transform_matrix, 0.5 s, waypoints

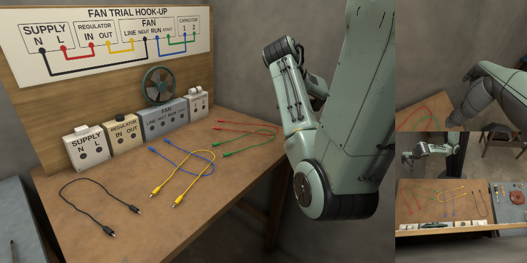R 376 -339 179, 39 -31 -87, -62 -78 0, 74, tips 20 -9 148, 19 116 150, 8 52 89, -13 48 80. Base. Camera -18 317 465, 75 -46 -48, -54 -84 -4
matrix: 0.681 -0.620 0.389 0.376 -0.537 -0.785 -0.309 -0.339 0.497 0.002 -0.868 0.179; gripper: 0.074; thumb: 0.020 -0.009 0.148; index: 0.019 0.116 0.150; middle: 0.008 0.052 0.089; ring: -0.013 0.048 0.080
base: 0.000 0.000 0.000

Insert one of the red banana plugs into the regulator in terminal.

matrix: 0.831 -0.327 0.451 0.439 -0.287 -0.945 -0.157 -0.312 0.477 0.001 -0.879 0.148; gripper: 0.045; thumb: 0.020 0.012 0.148; index: 0.020 0.096 0.140; ring: -0.013 0.048 0.079
